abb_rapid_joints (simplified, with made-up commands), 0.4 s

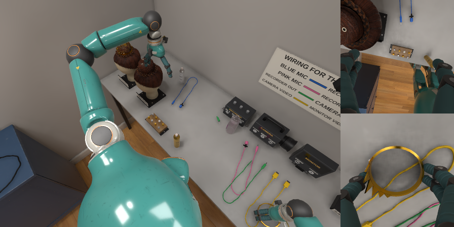R joints 54 79 -70 112 75 -66 -91, 371 -343 22, 0 0 -100, -77 64 0, 94, tips 0 -59 145, 12 52 146, -12 52 146. L joints 104 96 -80 95 -71 99 -57, 419 434 358, 0 0 -100, 17 -99 0, 126, tips 0 73 146, 12 -73 146, -12 -73 146. Torso joints 479. Base. Camera 38 -101 948, 35 43 -84, 74 -68 -4
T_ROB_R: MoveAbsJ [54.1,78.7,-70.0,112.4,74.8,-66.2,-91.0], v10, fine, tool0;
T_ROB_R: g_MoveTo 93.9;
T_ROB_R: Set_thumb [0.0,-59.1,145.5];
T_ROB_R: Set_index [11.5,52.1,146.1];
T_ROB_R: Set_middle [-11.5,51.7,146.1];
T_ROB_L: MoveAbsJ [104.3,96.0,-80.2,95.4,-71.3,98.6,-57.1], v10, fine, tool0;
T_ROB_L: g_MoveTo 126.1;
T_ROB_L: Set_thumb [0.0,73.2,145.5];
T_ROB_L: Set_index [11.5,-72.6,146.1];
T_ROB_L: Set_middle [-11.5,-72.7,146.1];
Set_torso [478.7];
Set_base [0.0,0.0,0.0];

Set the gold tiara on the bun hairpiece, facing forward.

T_ROB_R: MoveAbsJ [55.3,80.7,-68.8,114.6,76.5,-67.9,-90.7], v60, fine, tool0;
T_ROB_R: g_MoveTo 79.1;
T_ROB_R: Set_thumb [0.0,-54.4,145.9];
T_ROB_R: Set_index [11.5,47.1,146.2];
T_ROB_R: Set_middle [-11.5,46.9,146.3];
T_ROB_L: MoveAbsJ [104.3,95.9,-80.2,95.4,-71.3,98.6,-57.1], v10, fine, tool0;
T_ROB_L: Set_thumb [0.0,72.8,145.6];
T_ROB_L: Set_index [11.5,-72.5,146.1];
T_ROB_L: Set_middle [-11.5,-72.6,146.1];
Set_base [-0.1,-0.1,0.0];
